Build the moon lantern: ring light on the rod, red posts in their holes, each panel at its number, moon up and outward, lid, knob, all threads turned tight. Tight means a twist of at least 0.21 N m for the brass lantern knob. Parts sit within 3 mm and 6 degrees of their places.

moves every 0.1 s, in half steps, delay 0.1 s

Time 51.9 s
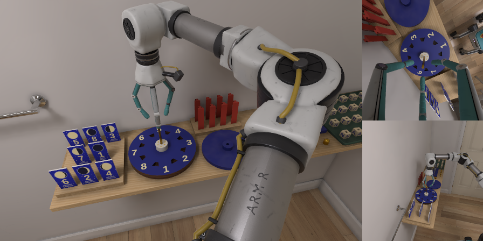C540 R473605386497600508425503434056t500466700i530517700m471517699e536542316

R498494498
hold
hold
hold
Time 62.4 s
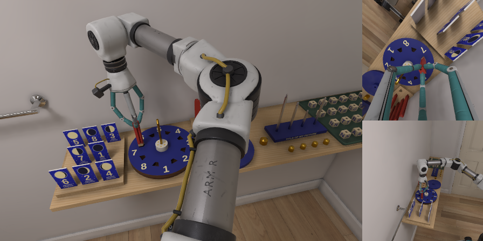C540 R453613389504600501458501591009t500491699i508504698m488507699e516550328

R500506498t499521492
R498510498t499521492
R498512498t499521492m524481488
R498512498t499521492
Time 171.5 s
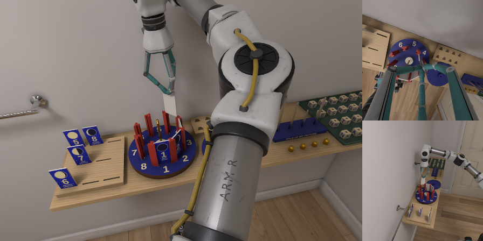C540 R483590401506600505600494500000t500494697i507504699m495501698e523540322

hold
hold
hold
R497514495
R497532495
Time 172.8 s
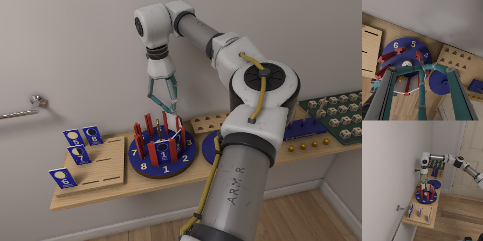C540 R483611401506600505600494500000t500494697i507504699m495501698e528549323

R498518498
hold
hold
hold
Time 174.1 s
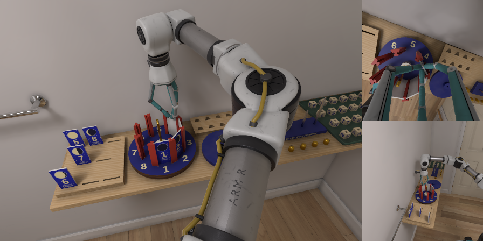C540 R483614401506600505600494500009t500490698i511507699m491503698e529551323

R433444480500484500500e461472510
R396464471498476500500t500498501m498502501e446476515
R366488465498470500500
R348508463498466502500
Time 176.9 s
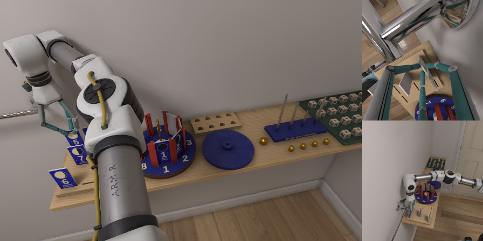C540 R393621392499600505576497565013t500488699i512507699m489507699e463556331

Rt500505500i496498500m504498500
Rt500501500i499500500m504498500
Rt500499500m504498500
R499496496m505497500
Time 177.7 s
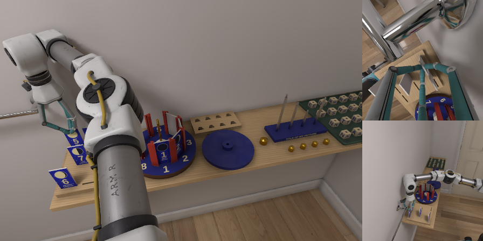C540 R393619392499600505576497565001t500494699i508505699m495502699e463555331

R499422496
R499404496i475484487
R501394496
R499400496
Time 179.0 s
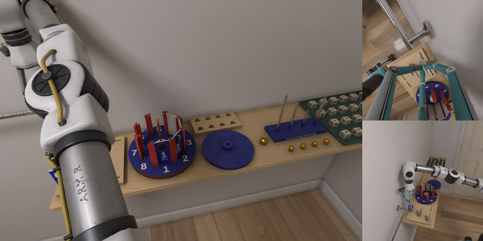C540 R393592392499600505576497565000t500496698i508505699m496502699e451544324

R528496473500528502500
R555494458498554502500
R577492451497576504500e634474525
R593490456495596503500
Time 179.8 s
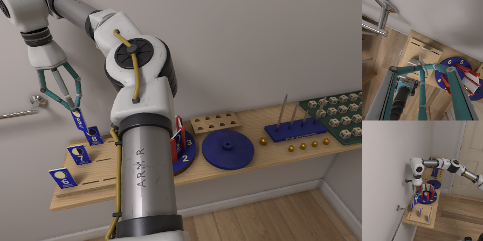C540 R413590384499600503600501499000t500496698i508505699m496502699e483538329

R594488531494618501500
R593490535494618499500
R594488538494618499500
R594488538495618497500
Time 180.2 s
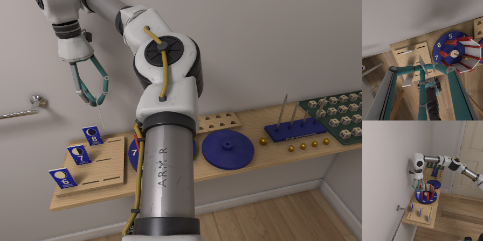C540 R429589389499600500577501436000t500496698i508505699m496502699e493538329

R594488538497616495500
R594488538497616495500
R594488538497616495500
R594488538497618495500
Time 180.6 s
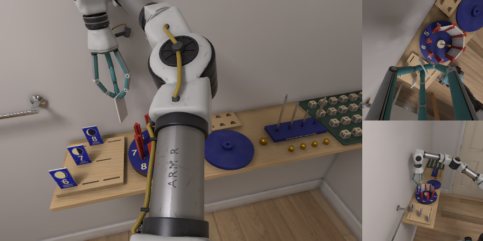C540 R446587395500600497520497402000t500496698i508505699m496502699e498538328

R594488538495616493500
R588494536495610493500
R579500532497600493500
R555516521499572494500
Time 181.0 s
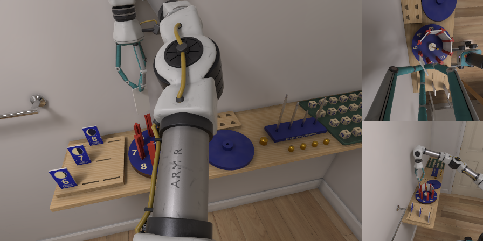C540 R462586402500600494454495411000t500496698i508505699m496502699e499539328

R534528511499544496500
R514526501
R502514498500506498500
hold
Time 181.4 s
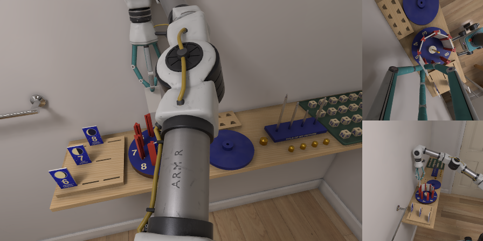C540 R470590406500600493428495431000t500496698i508505699m496502699e500542329

hold
hold
R499498496500500500500
R499498494
R498500491
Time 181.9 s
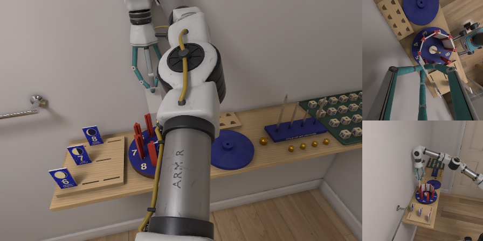C540 R470590406501600494427496432000t500496698i508505699m496502699e501542329

R498500491500500502500
hold
R499498494
hold
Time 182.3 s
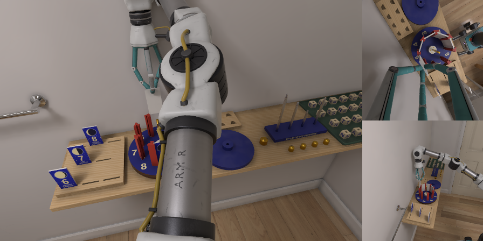C540 R469590405500600493427495432000t500496698i508505699m496502699e502542329

hold
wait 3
R499498494
hold
hold
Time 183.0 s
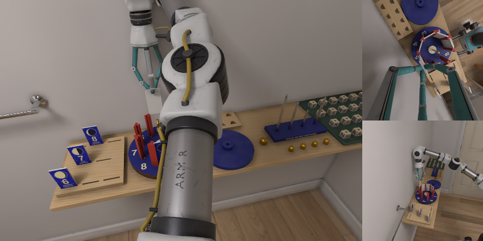C540 R469591405500600493427495432000t500496698i508505699m496502699e502542329

hold
R497498495
hold
R497500495
R499500496
R499502496
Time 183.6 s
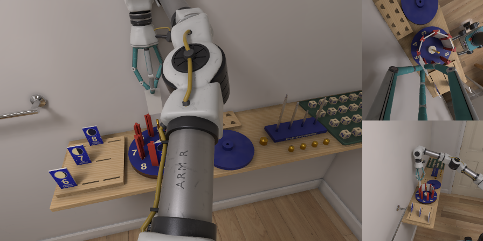C540 R469591405500600493427495432000t500496698i508505699m496502699e502542329

R499504496
hold
hold
hold
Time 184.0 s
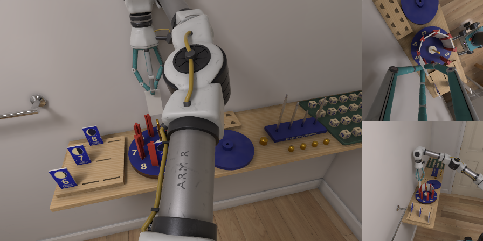C540 R469592405500600493427495432000t500496698i508505699m496502699e503542329

hold
R499514494e504504503
R499532496
R501552496
R501564496
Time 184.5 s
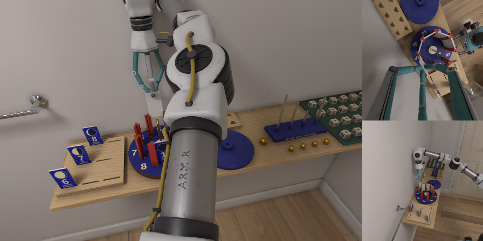C540 R469595405500600493427495432000t500496698i508505699m496502699e504542329

R501572496
R499572496
R499570496
R498564498
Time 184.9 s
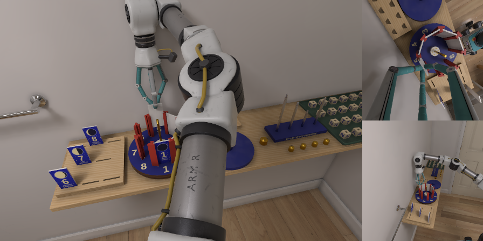C540 R470607405500600493427495432000t500496698i508505699m496502699e509547329

R499550496
R499534496
hold
hold
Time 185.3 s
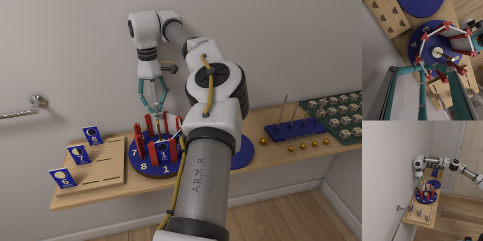C540 R470616405500600493427495432000t500496698i508505699m496502699e511551330

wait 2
R499498496t500509496i487492494m512493494
R498500498t500500499i500500501m500500501
Rt500499500i501500500m499500500
Rt500499500i501501500m499501500
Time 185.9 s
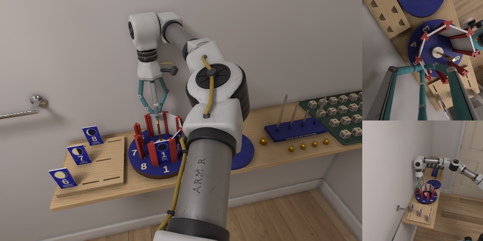C540 R470616405500600493427495432001t500495698i508506699m495502699e512551330

R499492496t500499500i501501499m499501499
R499484496t500498500i502501500m498501500
R499470496t500497500i503501500m497502500
R499464496t500497500i502501500m496502500
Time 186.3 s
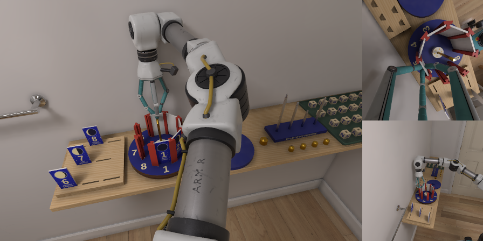C540 R470616405500600493427495432006t500493698i511507700m493504699e511551330

R496470497t500496501i500499500m496502500
Ri499499500
R499492496t500497501m499501501
hold
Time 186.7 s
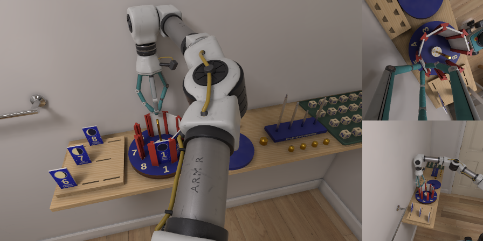C540 R469611405500600493427495432013t500488699i512507700m489506699e510550330

Rm500501500
hold
R495490495t500494500i505503500m495503500
R490478490t500491500i508504500m492504500
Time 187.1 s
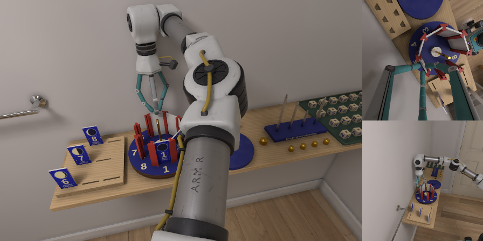C540 R470611405500600493427495432014t500486699i512507700m488507699e510549330

R472474476i507504500
R450480457502500498500
R423494435502502498500m499501500
R400504418504502499500e507484493
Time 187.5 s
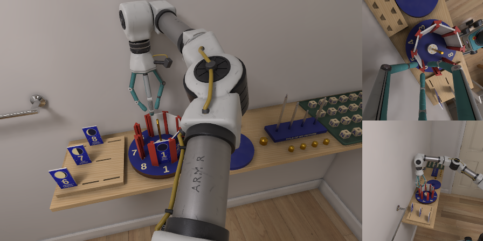C540 R464608401500600494427496432032t500478699i519511700m481511699e511548329

R387508405
R382508400502502500500
R380508400502502500500
R382508400502504500500
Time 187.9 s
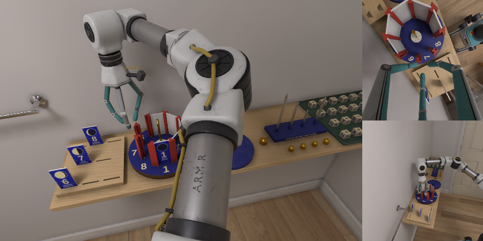C540 R446610386501600496426498432032t500478699i519511700m481511699e511544328

R382510400
R382510400502502500500
R380510400504502503500
R379508402504502501500e438486506
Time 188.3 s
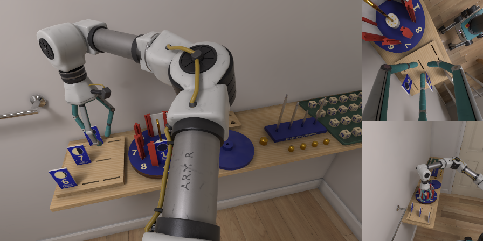C540 R426612370501600498425499434032t500478699i519511700m481511699e505542329

R387508405e432484502
R395508413502502500500e431484500
R415510427
R441512449
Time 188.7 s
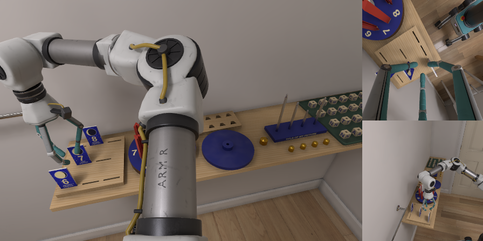C540 R407614355501600500425500434032t500478699i519511700m481511699e493539329

R466512468
R485508485
hold
hold
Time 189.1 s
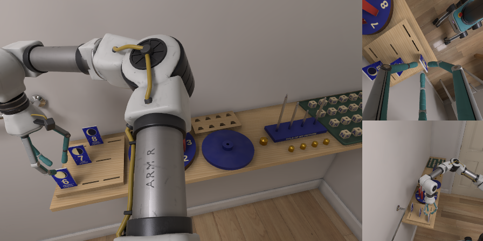C540 R401616350500600500424500435032t500478699i520511700m481511699e488539329

hold
hold
hold
R498498500
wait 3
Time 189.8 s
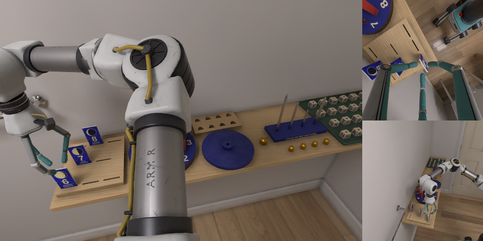C540 R401616350500600500424500435032t500478699i520511700m481511699e488539329

hold
R498510498t500505500i495497500m504498500
R498520498
R500528498t500505500i495497500m504498500
R500524498t500505500i495497500m504497500
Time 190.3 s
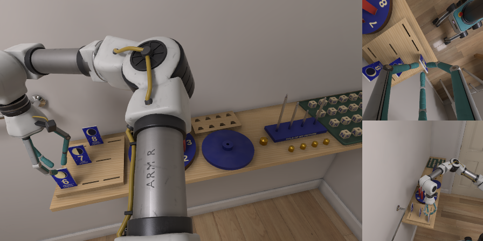C540 R401618350500600500424500435023t500482699i515509700m484509699e488540329

R500516498t500505500i495497500m504497500
R498506498t500505500i495497500m504498500
Rt500505500i495497500m504498500
Rt500505500i495497500m504498500
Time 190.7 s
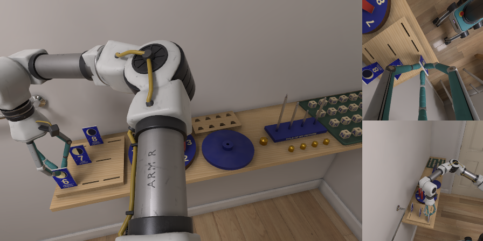C540 R401621351500600500424500435011t500489699i509505700m489506699e488541330

Rt500505500i499499500m504498500
Rt500499500m504498500
Rm505497500
R498496498m505497500
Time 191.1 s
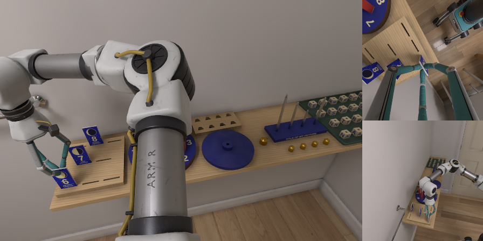C540 R401621351500600500424500435006t500491700i509505700m493504700e488541330

R498486498t500501499i497499498m502499499
R498474498t500509497i487493495m510495495
R498458498t500517494i478488490m519490490
R498446498t500520492i472485487m525487487
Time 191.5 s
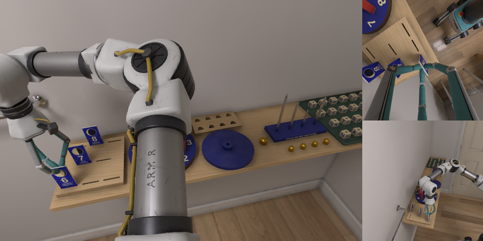C540 R401618351500600500424500435002t500493699i508504700m495501699e488541330

R498424498i473485486
R499406496i474484487
R499394496
R499400496
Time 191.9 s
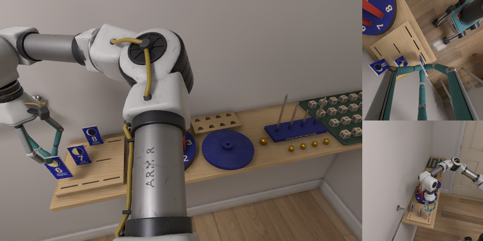C540 R401606351500600500424500435000t500494698i507504699m496501698e488536328

R498418498
R498440498
R498466498
R498484498
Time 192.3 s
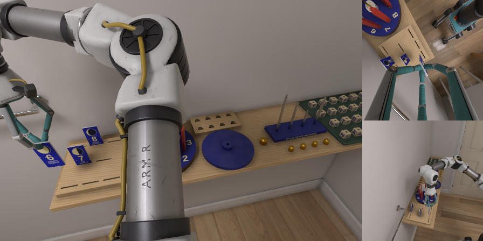C540 R401593351500600500424500435000t500494698i507504699m496501698e486531325

hold
hold
R507496504502484500500
R516496511502466500500
R532494523502438500500
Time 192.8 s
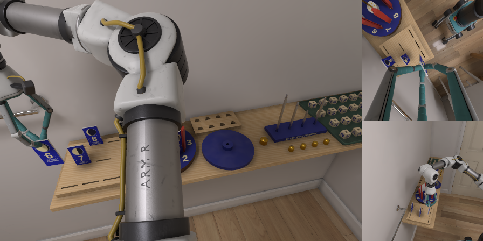C540 R401592351500600500425500433000t500494698i507504699m496501698e486530325

R543492531502416500500
R550492537502400500500e537520510
R553492539502392500500e539520508
R553490539502390498500e538518506
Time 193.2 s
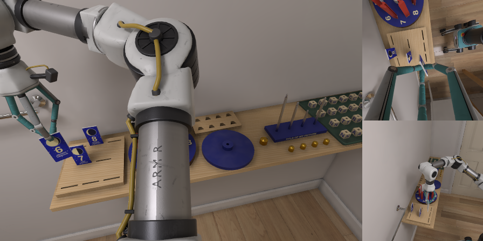C540 R408591356499600501459500409000t500494698i507504699m496501698e491533326

R553490539502388498500
R553492541502388498500
R553492541502388498500
R553492541504388499500
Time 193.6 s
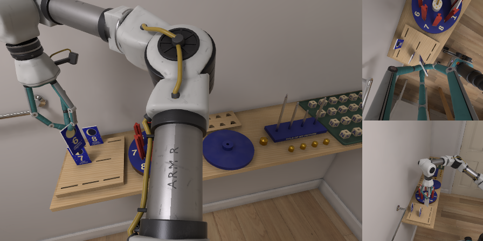C540 R417590363499600501522501403000t500494698i507504699m496501698e498536327

R553490539504388499500
R553490539504388499500
R555490542504388499500
R553492539505388497500e529514500
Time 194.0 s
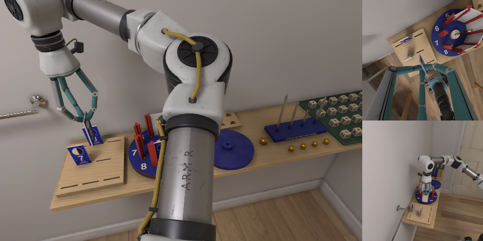C540 R426589370498600502576503436000t500494698i507504699m496501698e503539328

R553492539505390497500e525510499
R553490539505390497500e520510500
R553490541503388496500e523512499
R555490542505388497500
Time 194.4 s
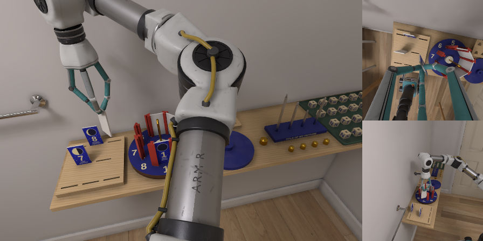C540 R435588378498600503600502494000t500494698i507504699m496501698e508541327

R553490539505388497500
R553490539505388497500
R553492541505388495500
R553492541505388495500
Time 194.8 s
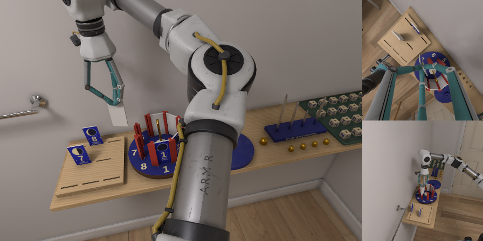C540 R445587385497600504583500555000t500494698i507504699m496501698e511542327

R553492539505390495500
R552496537505394495500
R546504534505402495500
R532516525505428497500
